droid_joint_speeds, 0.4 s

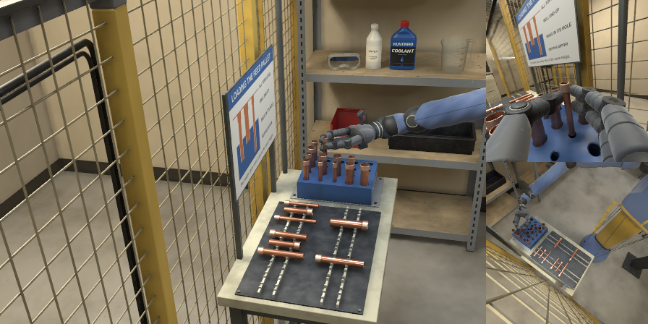R joints 42 61 -63 64 1 60 164, 898 -519 145, 53 85 -2, 83 -52 -20, 9, tips 0 -16 176, 15 13 178, -15 17 178. Torso joints 835. Base. Camera 140 1022 976, 52 -72 -46, -83 -55 -7

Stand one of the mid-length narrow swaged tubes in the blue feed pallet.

[-0.04, -0.02, 0.09, -0.02, -0.12, 0.01, -0.09, 1.00, 0.000, 0.000, 0.000, 0.000, 0.000, 0.000, 0.000, 0.000, 0.000, 0.000, 0.000, 0.000, 0.000]
